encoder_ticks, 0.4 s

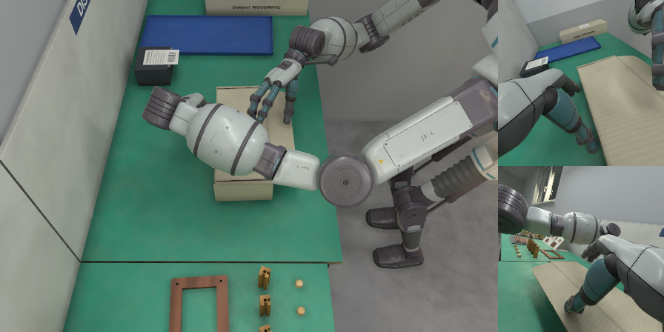R joints 45 27 -35 123 45 -44 9, 610 96 929, 20 61 -77, 62 52 58, 115, tips 26 -6 153, 30 130 153, 6 130 155. L joints 84 22 -44 63 87 -94 -49, 799 93 876, -30 -1 -95, -9 100 2, 119, tips 21 14 151, 30 -129 154, 6 -130 155. Torso joints 442. Base. Camera 673 900 1790, 0 -59 -80, -100 0 0
2565,2353,1647,3452,2564,1548,2152,115,26,-6,153,30,130,153,6,130,155,3007,2297,1550,2766,3037,975,1490,119,21,14,151,30,-129,154,6,-130,155,442,0,0,2048

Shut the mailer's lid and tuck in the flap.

2555,2289,1648,3446,2379,1427,2231,118,19,-8,152,30,130,154,6,130,155,3008,2296,1550,2763,3036,975,1489,119,21,13,152,30,-130,154,6,-129,155,442,0,0,2048
